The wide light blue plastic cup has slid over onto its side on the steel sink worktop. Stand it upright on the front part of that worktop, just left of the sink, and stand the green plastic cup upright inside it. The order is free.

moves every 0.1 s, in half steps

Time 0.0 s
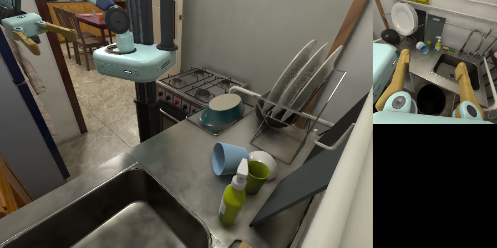C537 R421536382590522461458511410100e405493422

hold
R500504500
R500512500e500512500
R500524500e502526501
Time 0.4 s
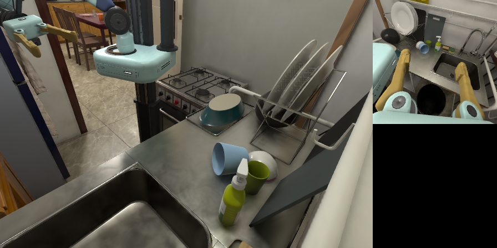C537 R421538382590522461458511410100e405494422

R500536500e502538501
R500546500e498544499
R500552500e496546499
R500550500e496546499
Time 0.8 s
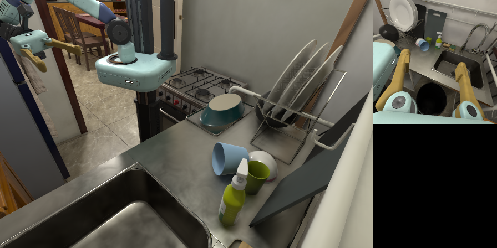C537 R421548382590522461458511410100e405503422

R500546500e498544499
R500542500e500542500
R500542500e500542500
R500538500e502540501
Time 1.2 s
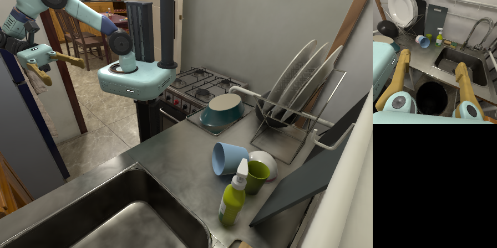C537 R421558382590522461458511410100e405512422

R500542500e500542500
R500542500e500542500
R500540500e500542500
R500540500e500542500
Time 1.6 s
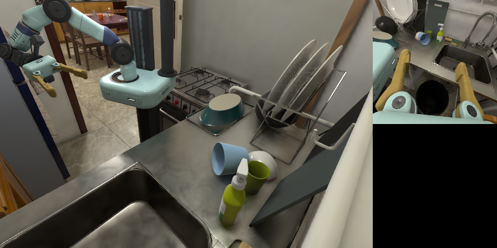C537 R421566382590522461458511410100e405521422

R500542500e500542500
R500540500e500542500
R499538502e502540501
R499532502e504538501
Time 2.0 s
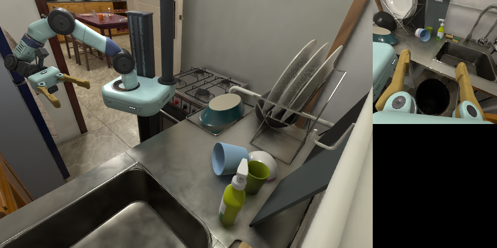C537 R421575382590522461458511410100e405530422

R500522500e504528501
hold
R500502500
hold
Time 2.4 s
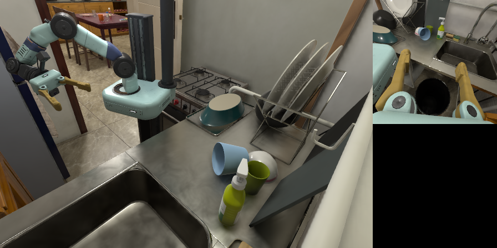C537 R421577382590522461458511410100e405534422

hold
hold
R513504500491494508460
R526508497482488518460
R539512495473482528460
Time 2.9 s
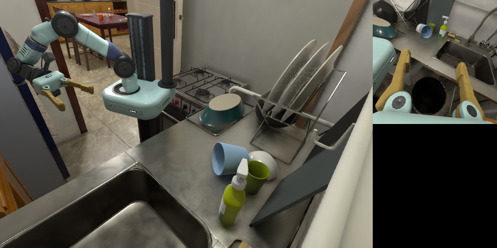C537 R425578382590526465463500407099e407532421

R548514493468480532500
R556516493463478535460
R560516494460476538468
R562516493457474540500
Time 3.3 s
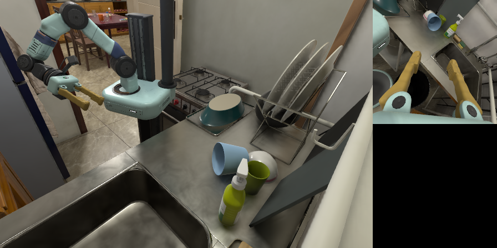C537 R437581380586541470484465407060e416525421

R562516493458474538500
R560516493460474538500
R558516494460472538500
R556514493462470539500
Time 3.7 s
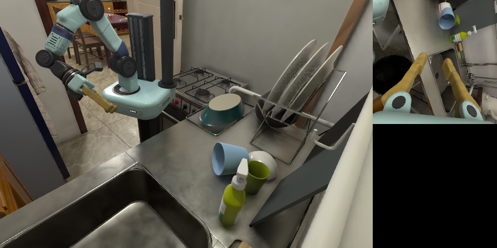C537 R450585379579555472516439422036e428519423

R556514493464468539500
R556514493464466537500
R554514493465464536500
R554512493465462534500
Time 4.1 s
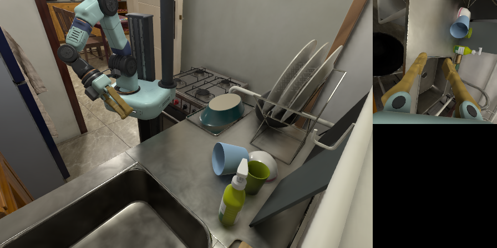C537 R462588378568569475551431449036e438516428

R554512493467460534500
R554512493467458534500
R554512493468458532500
R557512491468458532500
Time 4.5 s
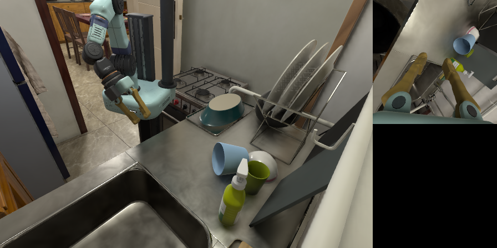C537 R474591376557579477578439485036e442515431

R557512491468458532500
R557512491468458532500
R557512490466458532500
R557512490466460530500
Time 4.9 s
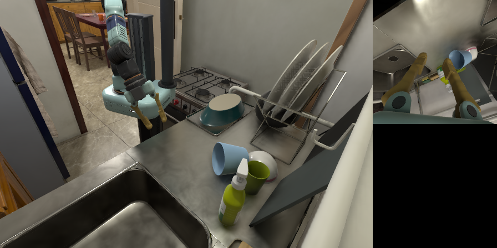C537 R486594375545585473589461524036e445515431

R557512490464460529500
R557512490463458527500
R558512488462458524500
R558512488461458520500
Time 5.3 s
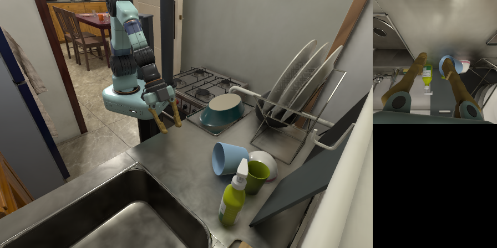C537 R498597372538584462581490558036e451516428

R557512490462458516500
R545508494472466509500
R532504499484478504500
R521502500489484501500
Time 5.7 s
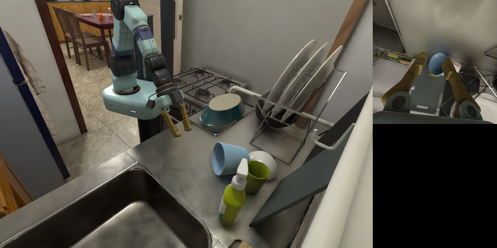C537 R506599371541580456567507574036e456518425

R517502499491486502500
R519502499491488502500
R516502501493490502500
hold
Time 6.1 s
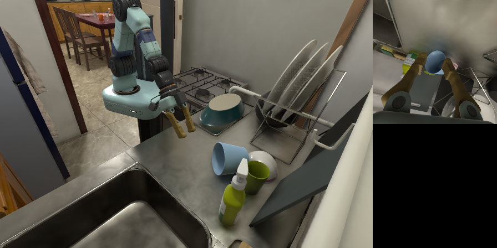C537 R510599371544578455560512579036e458519424

hold
hold
R511502499491490502500
R522506496485480502500
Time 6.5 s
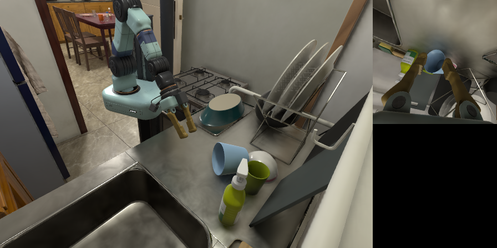C537 R511600371546576454556516581036e458519424

R531510494481470501500
R537510494482464499500
R538510497486460498500
R536510498492458498500
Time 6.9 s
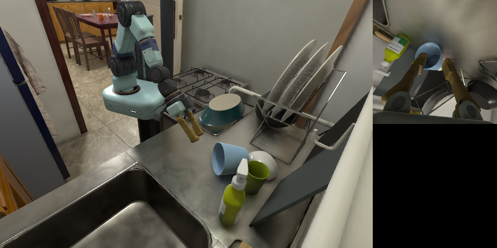C537 R518602370556571457537525590036e462522420

R534510499497458497500
R529512500498460501500
R525512501500462506500
R518508501500470508500
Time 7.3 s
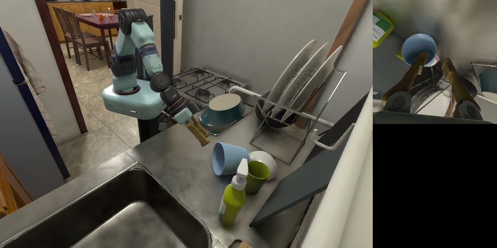C537 R525604369566572477506526596036e464526413

R512506501497478510500
R506504500498486508500
hold
hold
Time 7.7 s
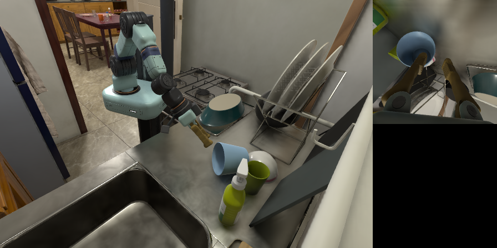C537 R527605369564574481497527596036e465528411

hold
R507510498
R516522494
R523530492
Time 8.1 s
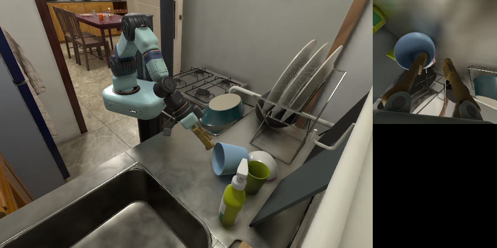C537 R529608369564574481497527596036e467530410

R526532491
R526530491
R521524493
R516518494
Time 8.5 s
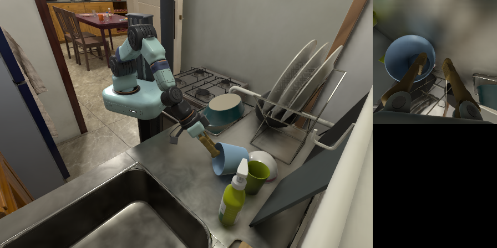C537 R534614367564574481497527596036e471535407

R512512495
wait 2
R500500500
hold
R500500500500500500464
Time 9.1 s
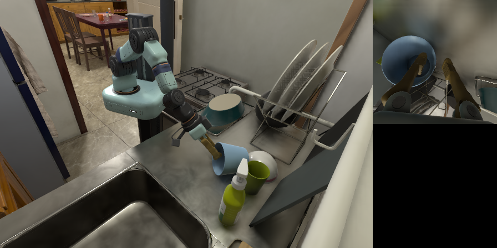C537 R535616367564574481497527596036e473537406

hold
hold
hold
hold
hold
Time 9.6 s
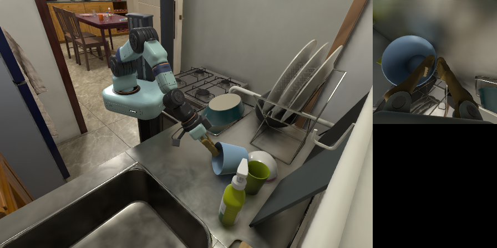C537 R535616366564574481497527596002e473537406

hold
hold
R498498501
R491488502498498499500
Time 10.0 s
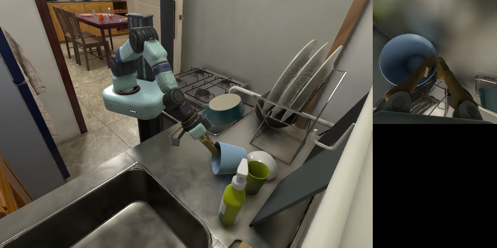C537 R535615367564574481496528596002e472537406

R483476501495494503500
R473472499488486507500
R464474494480478511500
R461478491472472517500
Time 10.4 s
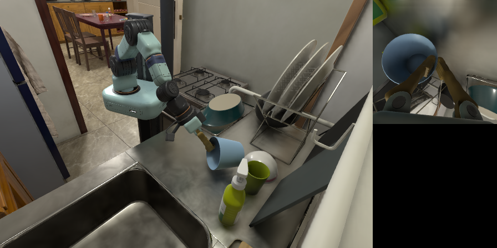C537 R529610366562576480483538591001e468532408

R460482488467466520500
R458484486463462520500
R456484485462460522500
R455482483462460524500
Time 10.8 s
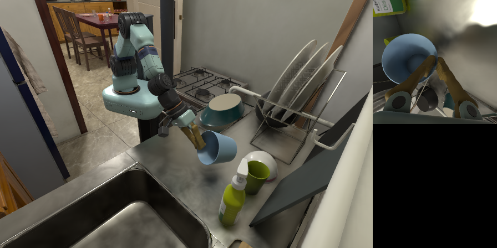C537 R520606363556579476452555568001e464528410

R457482483460460524500
R458484486460460522500
R458484486462460522500
R460484486462460522500
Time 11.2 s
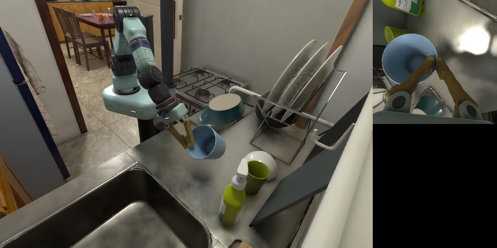C537 R511602359552580469427560533001e460525412

R462484487460458524500
R466484488460458524500
R468486489460460522500
R473486492462460522500
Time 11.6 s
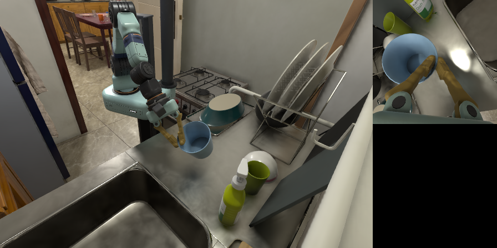C537 R504599357550577461414551491001e456522415

R474488495462458524500
R480490496462458524500
R484492497463462520500
R488496499465466519500
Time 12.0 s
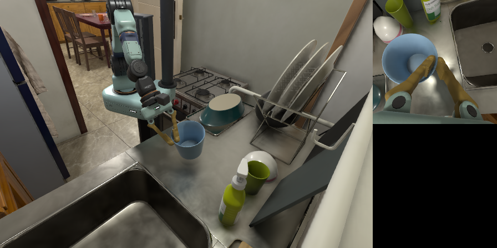C537 R500597356550573454416529455001e454520418

R490502499472470517500
R491510502480478513500
R491516502485484508500
R493512502
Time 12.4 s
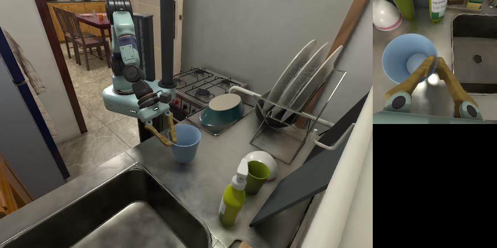C537 R498599356551571451422515440001e453520417

hold
hold
hold
R502508501497500503500
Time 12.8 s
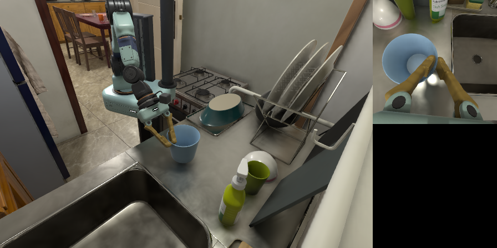C537 R498599356551571451422515440001e453520417

R502518501494500505500
R501522502494500505500
R501522502494500505500
R499518502
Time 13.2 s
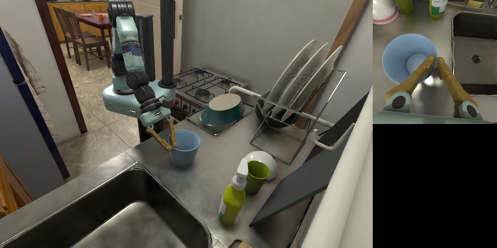C537 R498604356548571448421509439001e455522415

R498512499
R498506499
hold
hold
hold
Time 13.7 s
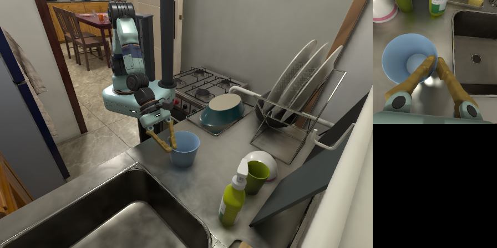C537 R498605356548571448421510439001e456523414

R500502500499500502512
hold
hold
hold
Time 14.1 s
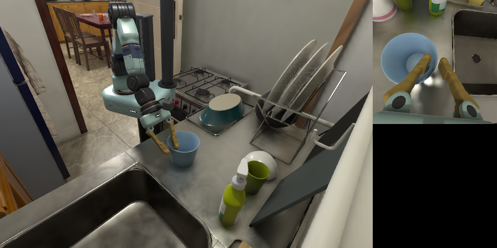C537 R498606356548571448421509439018e456523414

R501496498
R498482499
R501466498498498499500
R507456496496494499500
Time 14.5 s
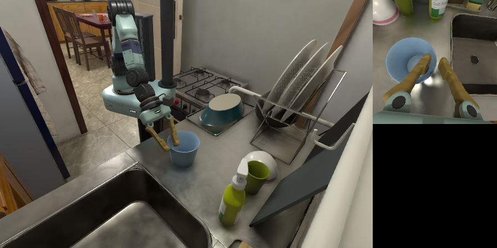C537 R498601356549570448422508438018e455521416

R520456495492490498500
R535466494487482494500
R552478494483474493500
R564486494481470492500
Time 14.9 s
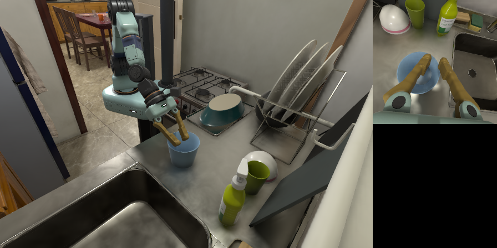C537 R507594355559563450432504427018e455521417

R574490495479470492500
R587494496480470490500
R597496497480470490500
R601500496481470492500
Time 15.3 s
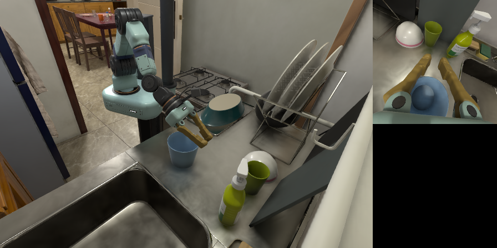C537 R526593354573552456450497414018e461526411

R602504494483474493500
R595506488487482494500
R586504483493490496500
R572504481497496497500
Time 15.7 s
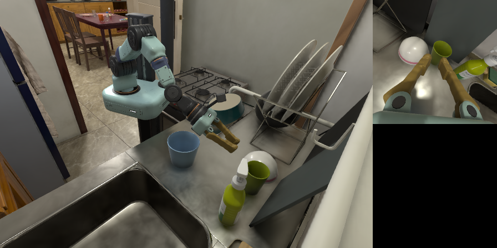C537 R546594352579547461460491409018e471536406

R560504480
R545502482
R531502486
R517500492
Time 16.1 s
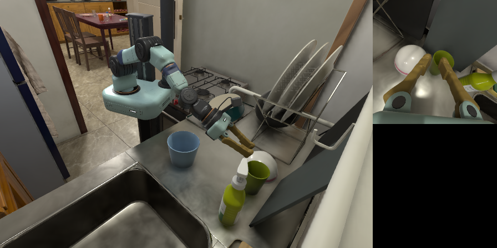C537 R555595349579547461460491409018e477543404

hold
hold
R499500498
hold
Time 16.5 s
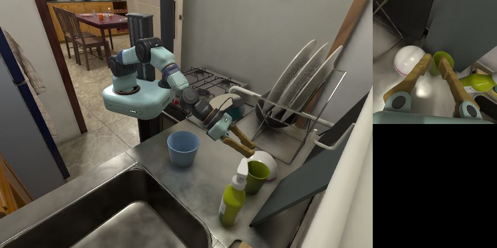C537 R555595348579546461460491409018e477544404

hold
R510504495
R519510491
R525516486
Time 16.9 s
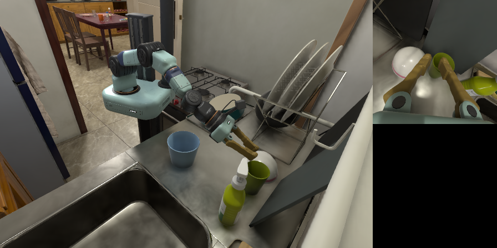C537 R557596347579546461460491409018e478547403

R527520485
R524520488
R519518491
R512514493
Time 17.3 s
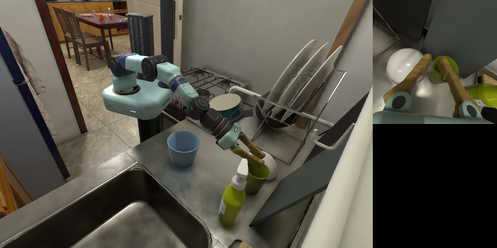C537 R563600345579547461460491409018e481556402

R507510496
R505506497
hold
hold
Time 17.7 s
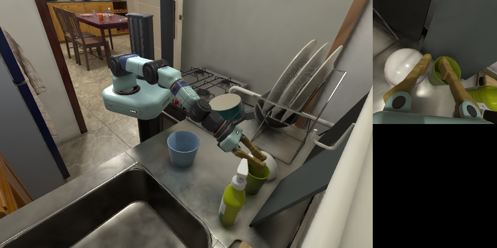C537 R564602344579546461460491409018e482560401

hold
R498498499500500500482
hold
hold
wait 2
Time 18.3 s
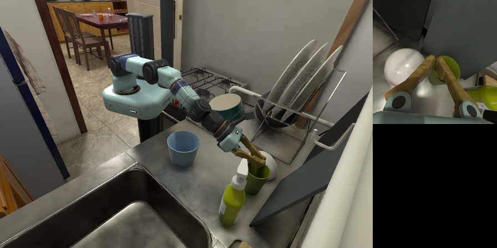C537 R564602344579546461460491409002e482560401

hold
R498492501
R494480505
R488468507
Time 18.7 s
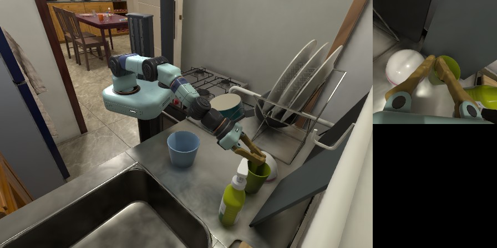C537 R563599345579546461460491409001e481558402

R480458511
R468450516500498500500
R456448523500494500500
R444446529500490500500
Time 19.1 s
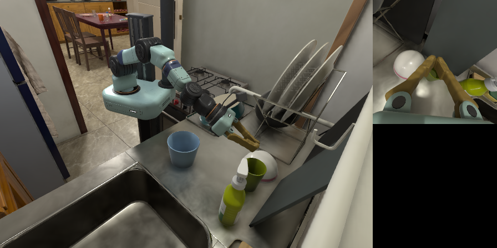C537 R555588348580546463462491408000e477544404

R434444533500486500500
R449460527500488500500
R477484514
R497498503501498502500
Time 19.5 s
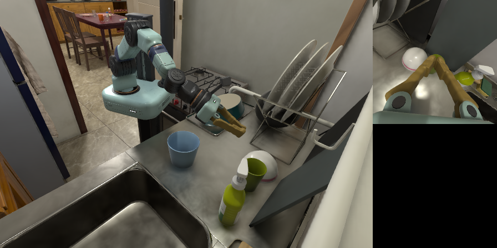C537 R547581352583546468468491406000e469533407

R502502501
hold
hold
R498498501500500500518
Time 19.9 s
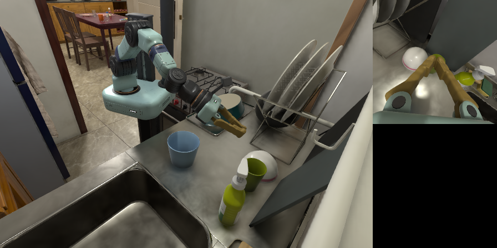C537 R547582352582547468468491406000e469533407

R500500500
hold
R500500500
hold
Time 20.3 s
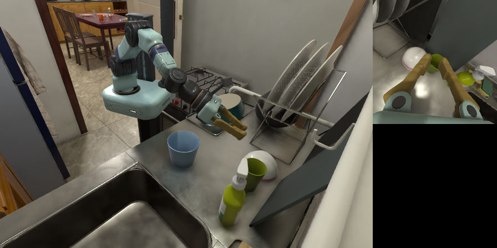C537 R547582352582547468468491406018e469533407

hold
R500502500
R509512496
R521526493
R531542488501504502500
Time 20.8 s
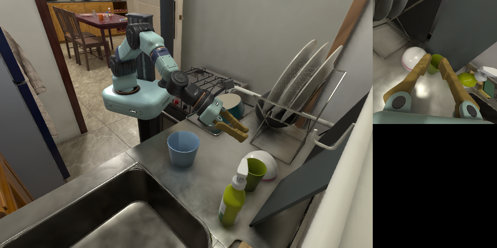C537 R549584352582547468469491406018e471536406

R537552486503506505500
R537552486502506507500
R535548487502506507500
R531540488
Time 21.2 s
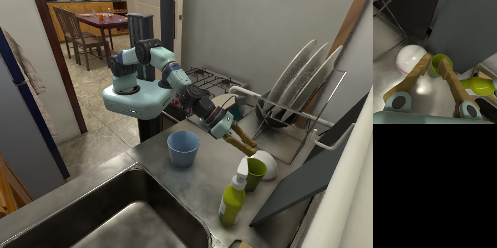C537 R556594349579551466466491407018e478546403

R526534489501504502500
R519526491
R514518494
R509508496
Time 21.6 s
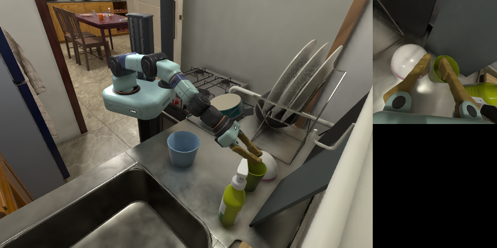C537 R562602347577553465464491407018e481556402

hold
hold
hold
hold
R498500499500500500482
